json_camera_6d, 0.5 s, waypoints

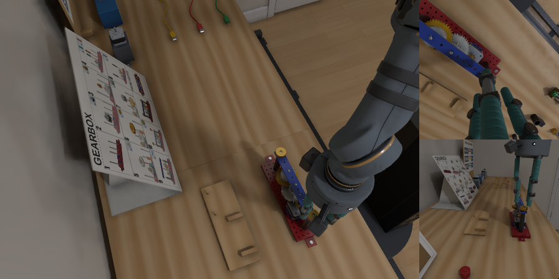R 228 155 737, 4 49 87, 98 -20 6, 39. Base. Camera 868, -5 -49 -87
{"arm": {"position": [0.228, 0.155, 0.737], "rotation": [-0.202, -0.847, 0.492, 0.978, -0.197, 0.061], "gripper": 0.039}, "base": [0.000, 0.000, 0.000]}

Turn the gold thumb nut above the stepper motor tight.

{"arm": {"position": [0.224, 0.116, 0.669], "rotation": [-0.201, -0.845, 0.495, 0.978, -0.198, 0.059], "gripper": 0.061}, "base": [0.000, 0.000, 0.000]}
